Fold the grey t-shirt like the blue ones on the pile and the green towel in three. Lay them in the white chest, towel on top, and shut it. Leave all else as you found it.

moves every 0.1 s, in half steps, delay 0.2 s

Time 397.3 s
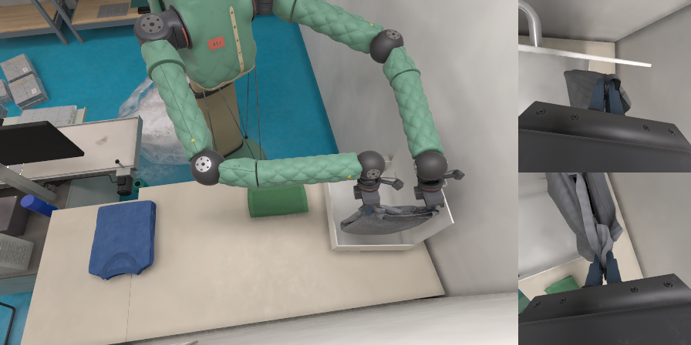C562 R588724325520591463491464407008e450685357 L643725325534586462485465407006e613667474

hold
hold
hold
hold
hold
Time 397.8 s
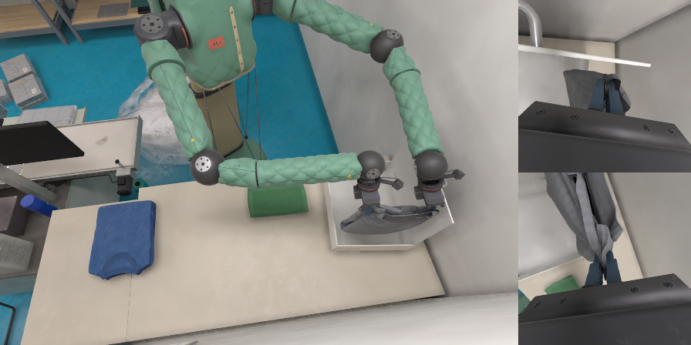C562 R588724325520591463491464407008e450685357 L643724325535586462485465407006e613667474

hold
hold
hold
hold
hold
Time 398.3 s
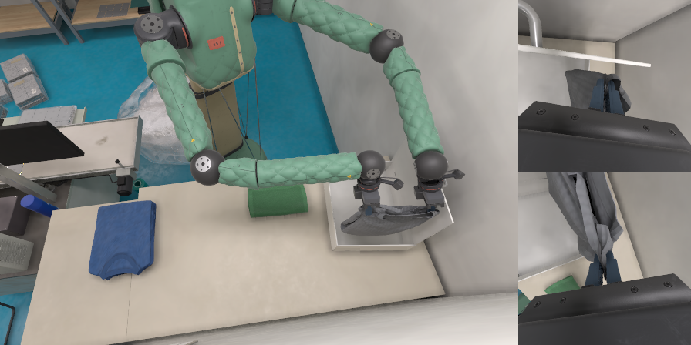C562 R588724325520591463491464407008e450685357 L643724325534586462485465407006e613667474

hold
hold
hold
hold
hold
hold
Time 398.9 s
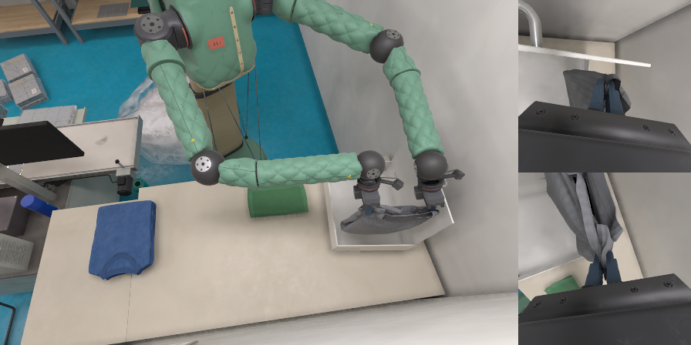C562 R588724325520591463491464407008e450685357 L643724325534586462485465407006e613667474

hold
hold
R498508499498500499500 L498508499
R499522498 L499522498
R499538496 L500536494
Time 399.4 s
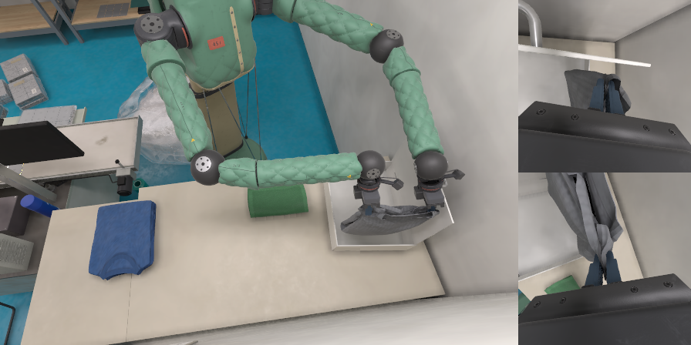C562 R588725325520590463491464407008e450685357 L643725325535586462485465407006e613667474

R500546492 L500542492
R500548492 L500546494
R500546494501500498500 L499546496
R499548498 L501544498
R499548502502498499500 L499546502502498499500e462530453
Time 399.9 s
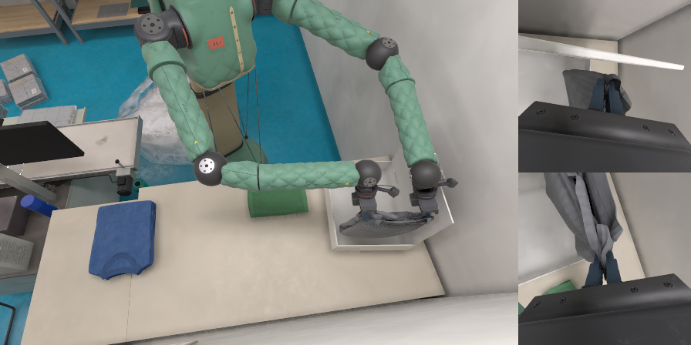C562 R590737323520590462491463407008e451690358 L644737323534586463486465407006e610673471

R500546506504498499500e528522519 L500546506504498499500
R501544511 L499542510
R500538519502498501500 L500540519502498501500
R502538528 L502538528
R500530534 L500530535
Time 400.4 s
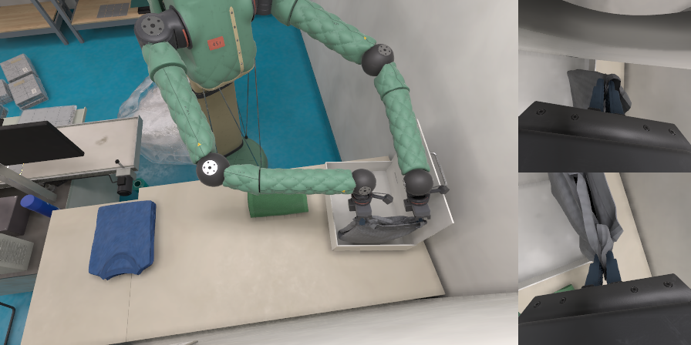C562 R591751324521591465491466406008e452696361 L645750324535587465486468406006e608679469

R500530542 L498528541
R498530541 L500530542
R498532541 L498530539e496522505
R497532539 L498530539
R497532539 L497532539
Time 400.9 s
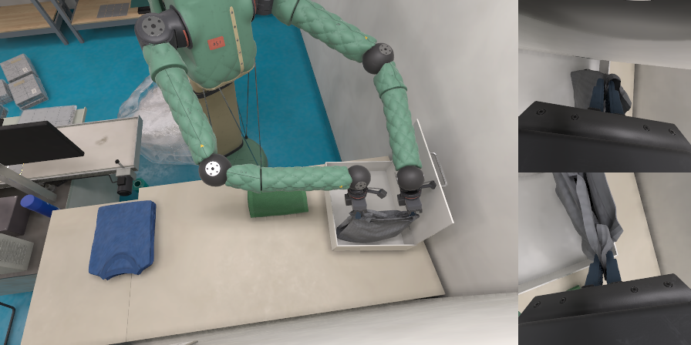C562 R591760334521591465492466406008e452703363 L646761334535587465487468406006e612684478

R498532539e519518519 L498534539
R500532542 L497532539
R498532539 L498530539
R497532539 L498530541
R498532539 L498532541
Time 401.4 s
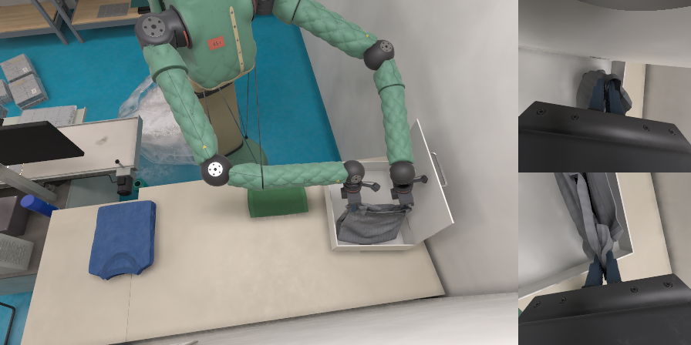C562 R592771345521591465492466406008e452708366 L646770345535587465487468406006e616688487

R498532539 L498532539e496520505
R498532539 L497532539
R498532541 L498532541
R498532539502498501500 L498534539502500501500
R497536539 L498534539
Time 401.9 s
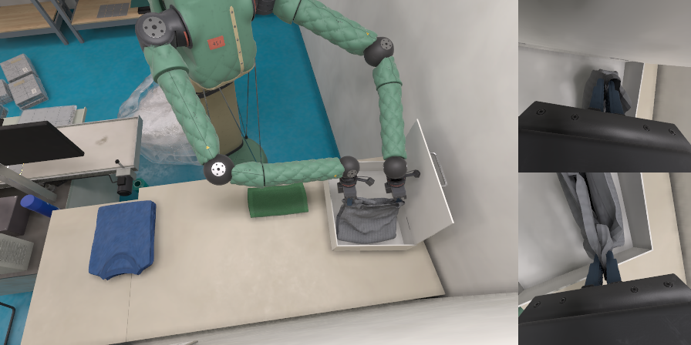C562 R592780356521591465492466406008e453715369 L646780356535587465487468406006e619691496

R497534537502500501500 L498532539502498501500
R498534539e524518524 L497534539
R498532539502498501500 L497532537502500501500
R498532539502498501500 L498534539e496516501
R499534537502500501500 L498534539502498501500
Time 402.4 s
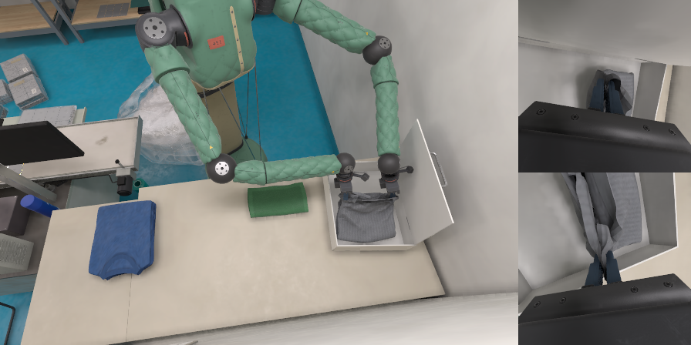C562 R592791366521592467492468406008e455721374 L646791366534588467488469406006e621696503

R497534537502500501500 L499530537502498501500
R496526532 L496526532
R499518525502498501500 L497518524502500501500
R498508514 L498508514
hold
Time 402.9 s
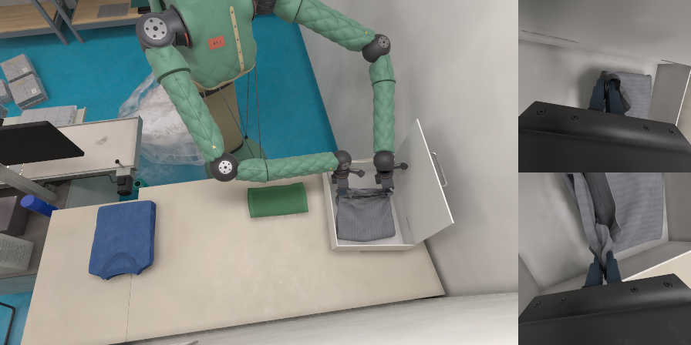C562 R592800376520593468493469405008e456726378 L646800375534588468488470405006e622698510

hold
hold
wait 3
L497496503
R498494501
hold
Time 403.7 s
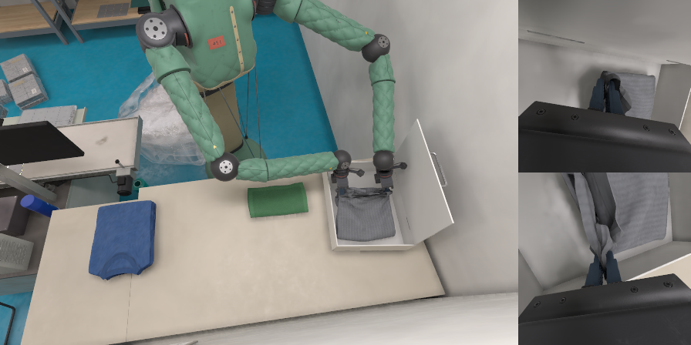C562 R592801377520593469493470405008e456727379 L647801377534589469488471405006e622699510

R498496501
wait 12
R496502507 L498502508
R495508515 L496508513
R497516522 L496514520
R496520526 L498518527
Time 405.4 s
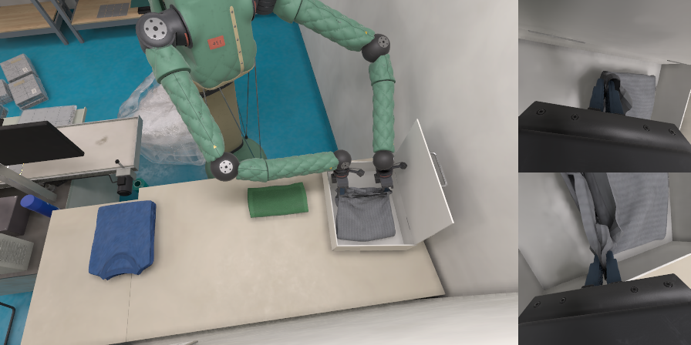C562 R592801377520593469493470405008e456727379 L647801377534589469488471405006e622699511

R496520528 L498520529
R496520528e521508519 L496520528
R496522528 L496522526
R496520526502500501500 L498522527
R496522528 L498520527502498499500
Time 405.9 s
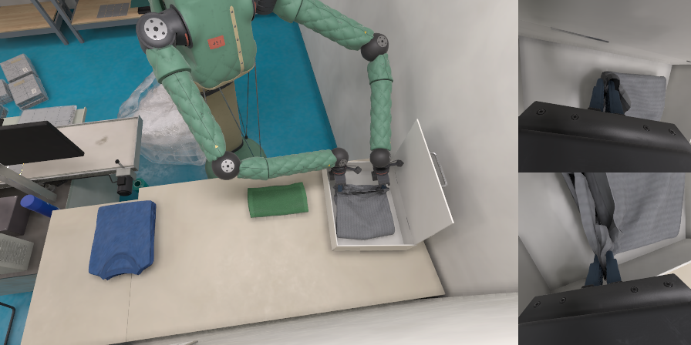C562 R592807384520593469493469405008e457730382 L646807384534589469488471405006e622702516

R498522529504498501500 L498522529506496500500e492512485
R498522527506498502500 L498522529506496502500e493512483
R497520524506498502500 L498520527506498502500e492512491
R497518524506498502500 L497518524
R496514520 L497512518504498501500
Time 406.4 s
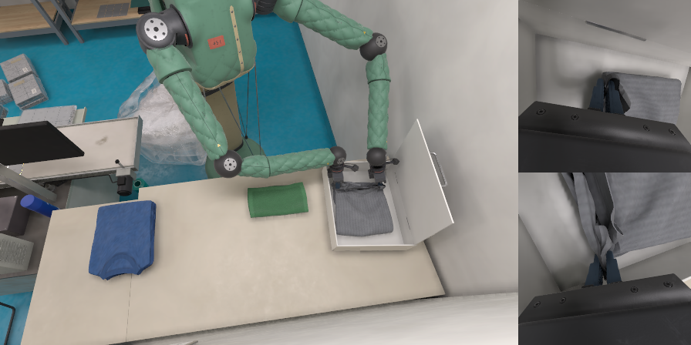C562 R592814391519594471494472404008e459734386 L646814391534590472490473404006e622703518

R496504511 L497504510
hold
R498498501
hold
hold
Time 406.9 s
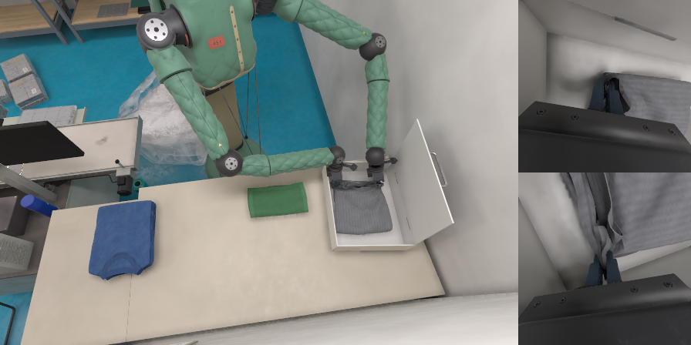C562 R592818395519595473494474404008e459736388 L646818394533591474491476403006e622704520

L499496502
hold
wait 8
R497494503504500501516 L498494501502500499518
R497492503506500502500 L499492502
R499494502506498500500 L499492502502500501500
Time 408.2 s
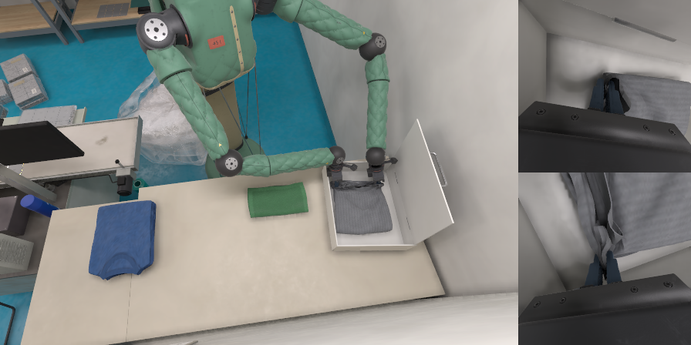C562 R592818394519595473494474404008e459736388 L646818394533591474491476403006e622704520

hold
hold
R496496501
hold
hold
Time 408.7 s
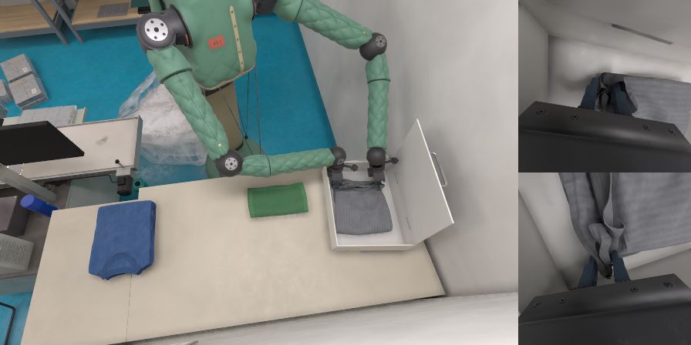C562 R592817395518595477495477403024e459736388 L647817395533591475491477403024e622704519

hold
hold
R498492508504500501500 L496492507504498499500
R498486514508498500500 L496486513510496501500
R496480520512498502500 L496482520514494502500
R495478524516498503500 L494478525516494501500
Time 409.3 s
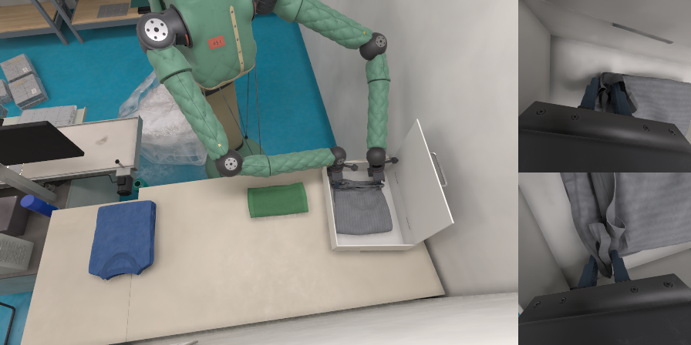C562 R592817396518596479496479402024e459736388 L646816395533592478492479402024e622704519

R496474526515498500500 L494474527515494500500
R497472524511498499500 L494470525510496501500
R495470524506498500500 L494468525508498500500e502488492
R493466523504498501506 L495466524506498500506e504486495
R492462519 L492462519
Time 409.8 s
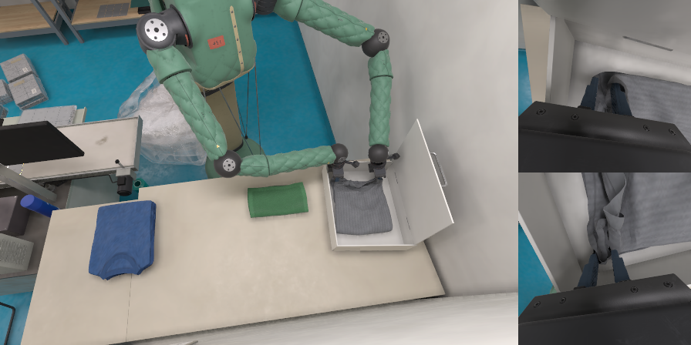C562 R591811402517598491498491400024e458736387 L646811402532594490497491400024e624700520

R491462514502500501500e510488495 L491462514502498501500
R491460510e508486494 L489460507
R492460506e507488496 L490458505
R490460505e507488496 L491458503
R491458503 L491456503
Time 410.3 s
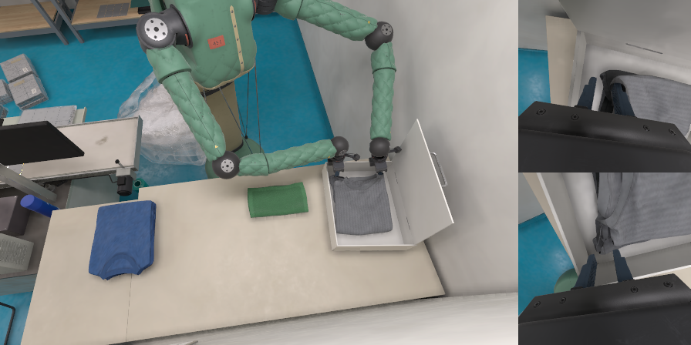C562 R590801406517598492498493400030e457734384 L644801406532594493498493400030e627694524

R491458503 L491458503501500502500
R489458503 L490460505
R491466503 L491466503
R493476502 L493472502
R495486503
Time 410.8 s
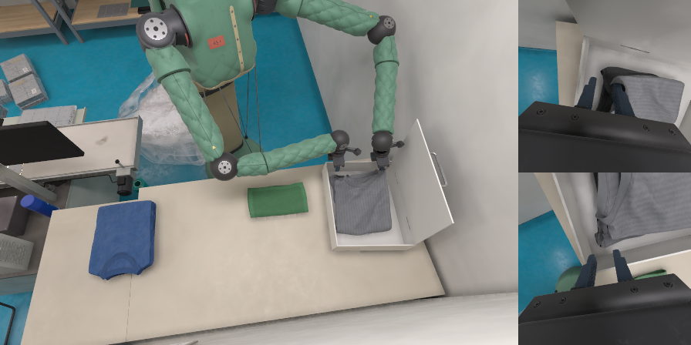C562 R588790407517598492498493400030e455731381 L642791407531595494498494400030e628690528

L496492501
R498496501
L498496501
hold
hold
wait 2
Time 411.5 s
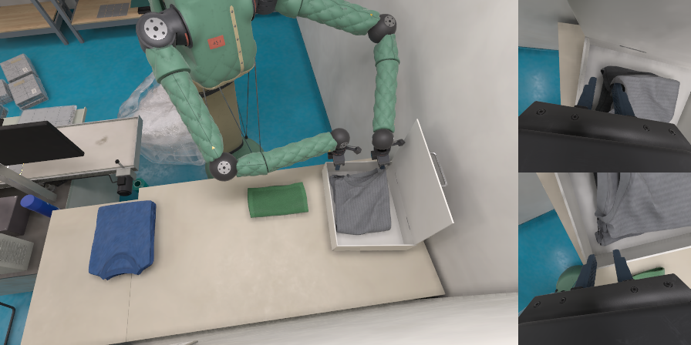C562 R587788407517598492498493400030e455730380 L642788407531595494498494400030e629689529

hold
L498504501502500501494
L499514502e494510473
L501522502504498499500
L503526503507498498500
L505530504508498500500
L505530504508498500500
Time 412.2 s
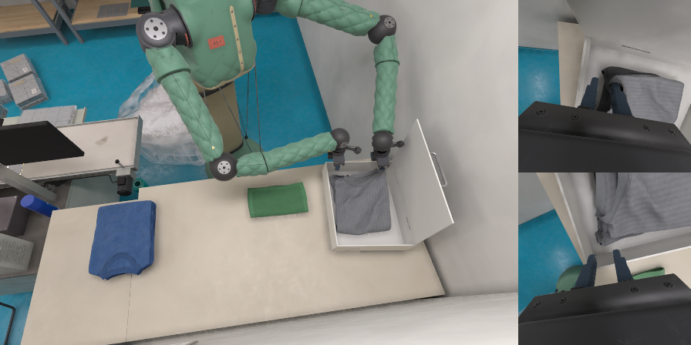C562 R587788407517598492498493400030e455730380 L642792407531595496499496400024e628689527

L503530505507498498500
L501530504507498498500
L501530504508498500500
L501530504508496500500e484520455
L503530505509496499500
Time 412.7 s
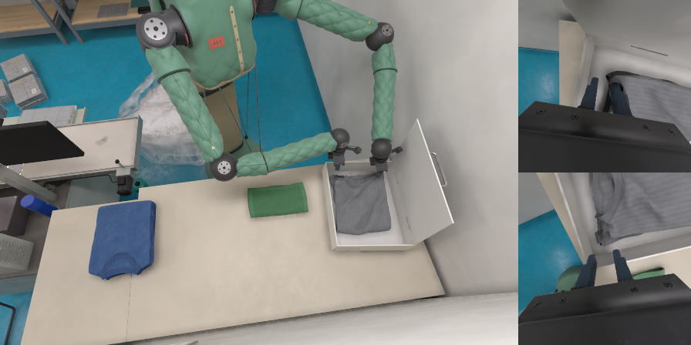C562 R587788407517598492498493400030e455730380 L644801408531595503501503400024e626694521

L503528503509498499500
L501530504510498501500
L503528505508496500500
L501522504507498498500
L501516504507498498500
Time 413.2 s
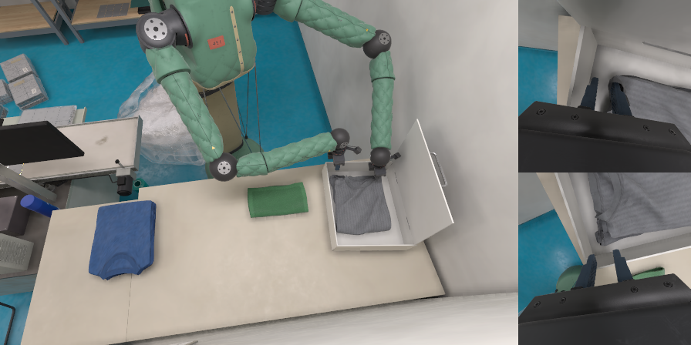C562 R587788407517598492498493400030e455730380 L645811409530594513503512401024e623698514

L499506504
L496500501500500500500
hold
hold
hold
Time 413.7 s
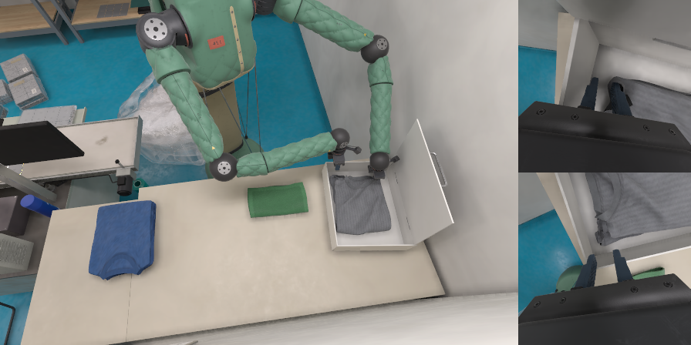C562 R587788407517598492498493400030e455730380 L646815409531594517505516401024e621701511

hold
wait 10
B500500501
R494496498 L494496498 B500500502
R489496495501502498500 L490496493500502500500 B501500504
R481498492501504498500 L484496485 B503500506
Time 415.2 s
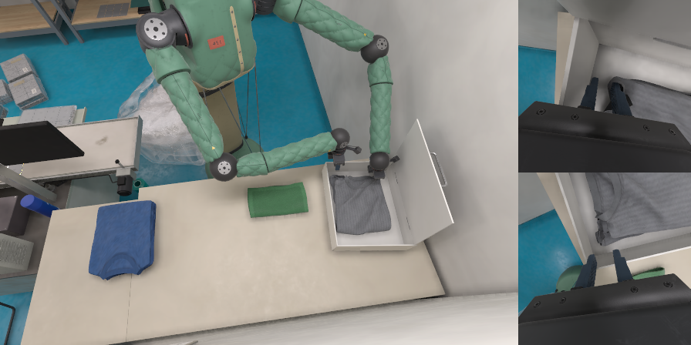C562 R587788407517598492498493400030e455730380 L646815409531594517505516401024e621701511

R476498489500504500500 L477496478500504500500 B504500509
R472498483500504500500 L472496475500506500500e483510459 B505501511
R467498479500506500500 L467496471500506500500e482508457 B506501514
R463498478500506500500 L462496465500506500500e479512452 B506501516
R459496477500506500500 L457498464500506500500 B507500518
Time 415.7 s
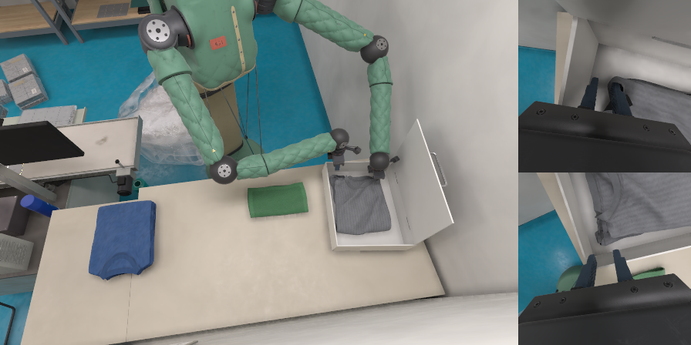C562 R587788407517598493498493400030e455731377 L646815409530594517504516401024e622701511

R455494476500508500500 L454494459500508500500 B508500519
R449496470500510500500e466498481 L450496453500508500500 B508501521
R449498470500508500500 L450496453501508498500 B509501522
R451498470500508500500 L450496453500510500500 B509501522
R447498469500510500500 L448496451500510500500e476512442 B509501523
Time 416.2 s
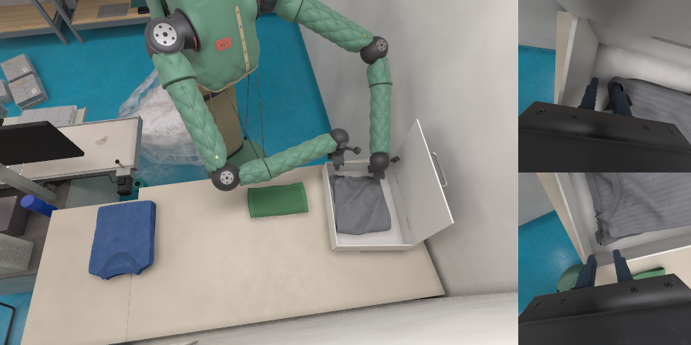C562 R587788407517598493498493400030e457731370 L646815409530594517505517402024e622703512

R446498471500510500500 L446498450500510500500e474510440 B509501523
R448496472500508500500 L448496451500508500500e474514442 B509501522
R451496470500508500500 L450496453500508500500e474514448 B509501522
R452498473500508500500 L451496456498508499500e476516449 B509501521
R456498474499508502500 L456496459500508500500e476514449 B508501519
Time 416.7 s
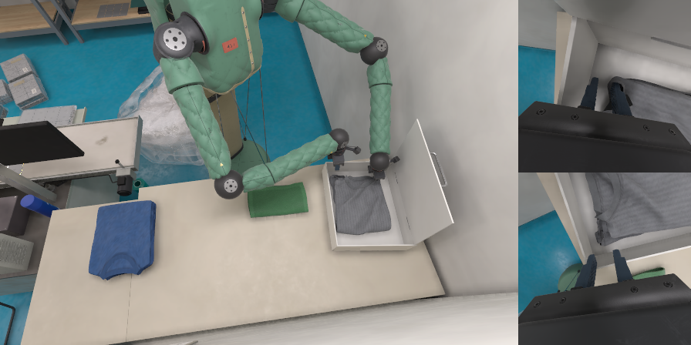C562 R587788407518598493498493400030e461732361 L646815409530594517505517402024e622704512

R460498475499508502500 L459496462500508500500 B507500518
R464496481500506500500 L464496468500506500500 B506500516
R466496481500506500500 L467496471500506500500 B506501514
R473498485500504500500 L474496475 B505501511
R478498489500502500500 L481496481501502498500 B504500509
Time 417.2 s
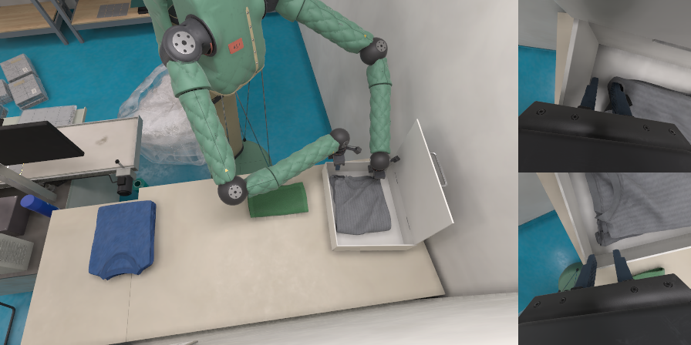C562 R588788407517598492498493400030e465732355 L646815409530594517505516401024e623706514

R486498491500502500500 L485498487501502498500 B502500506
R491496495 L490496493500502500500 B501500504
hold
hold
hold
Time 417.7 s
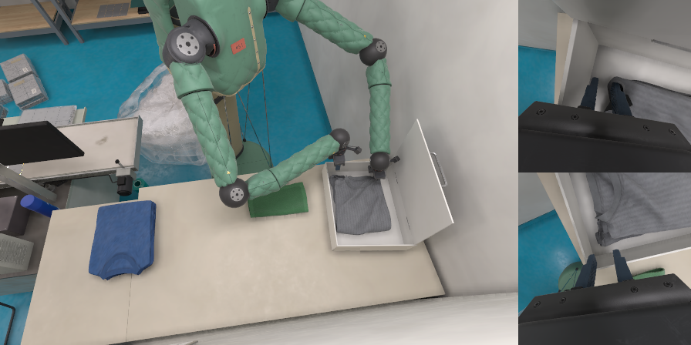C562 R588788407517598493499493400030e466732353 L646815409530594517505517402024e622707514

hold
hold
L498496501
hold
hold
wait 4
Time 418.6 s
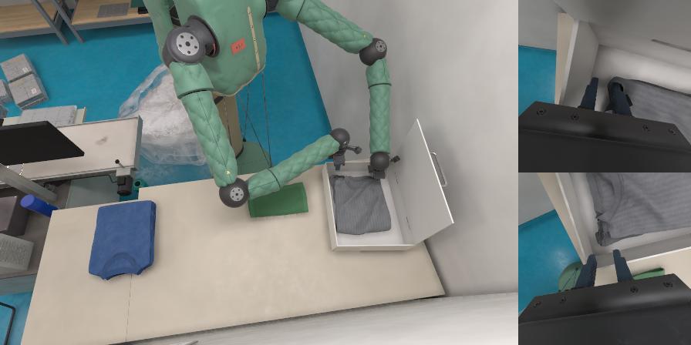C562 R588788407517598493499493400030e466732353 L646815409530594517505517402024e622707514

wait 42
R500496487500508500540
R500496473500518500540
R502496459501526498540 L498496501498500499500
R505496451501532498540
R506496447498534499526 L498494499
R504496447498534499500 L498494499498502499500
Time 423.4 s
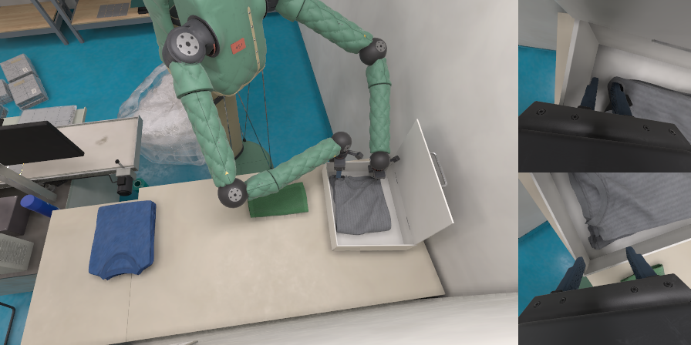C562 R589788400516598490483493402084e465732352 L646815409531594517505516401024e623707514

R504496447501534498500
R504494447501534498500 L498496501498500501500
R506494445498534499500
R508496448498534499500e513498504 L498494501498500499500
R509498449499536498500e517498505
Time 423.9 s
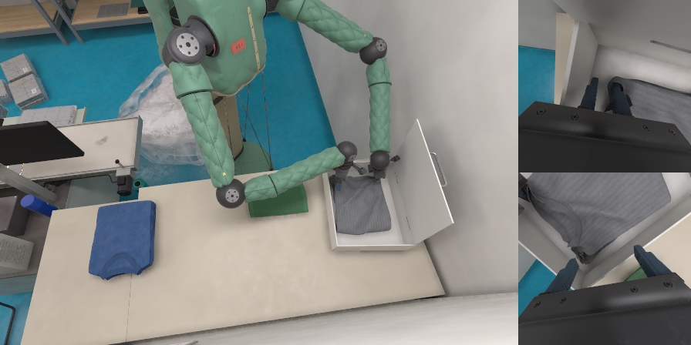C562 R590787385513598486453493412099e463733352 L646815409530594515505514401024e623707515

R515496450499536498500 L498496501498500499500
R522500455499534498500 L498496501
R528502456497534495500 L499496502498502499500
R529502459497534495500 L500494500
R531502459497534495500 L498494501498500501500
